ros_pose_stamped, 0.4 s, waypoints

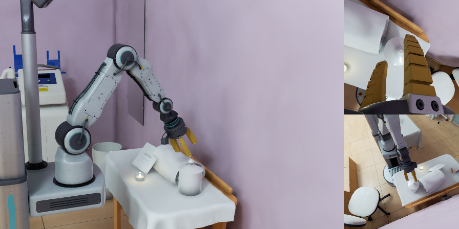R 550 82 968, 51 8 -85, 62 -72 30, 67. Camera -176 -1486 1584, 37 89 -26, 93 -38 3
pose: {position: {x: 0.5497, y: 0.0823, z: 0.9681}, orientation: {x: 0.889, y: 0.368, z: 0.263, w: 0.061}}
gripper: {position: 0.0673}

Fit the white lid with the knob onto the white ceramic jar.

pose: {position: {x: 0.5320, y: 0.0796, z: 1.0166}, orientation: {x: 0.885, y: 0.367, z: 0.280, w: 0.066}}
gripper: {position: 0.0910}
